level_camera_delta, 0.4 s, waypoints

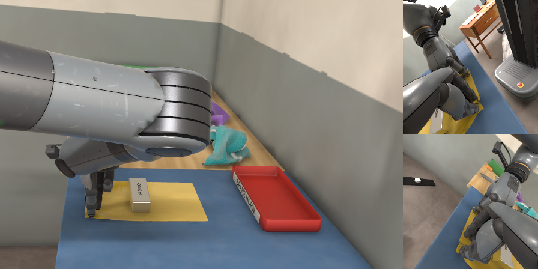R -183 478 961, -1 100 2, -15 -2 99, 15, tips 17 17 124, 24 48 124, 6 49 124, -13 40 66. L -198 477 1054, 0 100 -1, -23 1 97, 2, tips 17 -33 124, 24 -52 125, 6 -51 125, -13 -40 67. Camera 494, 3 30 95, 100 -10 0

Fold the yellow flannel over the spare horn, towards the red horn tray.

R501501500499500499485t504541487i499482491m500483490r500500495 L500501499500500500498t501489497i500507497m500506498r500501500
